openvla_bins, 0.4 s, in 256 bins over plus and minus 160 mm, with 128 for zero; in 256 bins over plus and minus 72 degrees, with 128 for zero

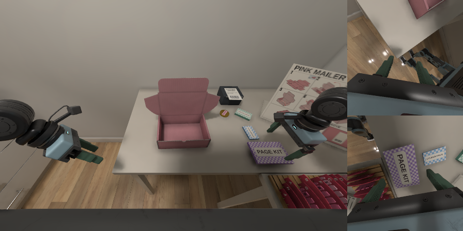R 416 108 455, 0 67 75, 0 -75 67, 110. L -261 128 387, 43 58 69, 67 32 -67, 60. Base. Head 0 48. Camera 516, 0 -67 -74

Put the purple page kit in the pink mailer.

128 156 154 128 128 128 254 128 128 128 128 128 128 140 128 128 128 128 128
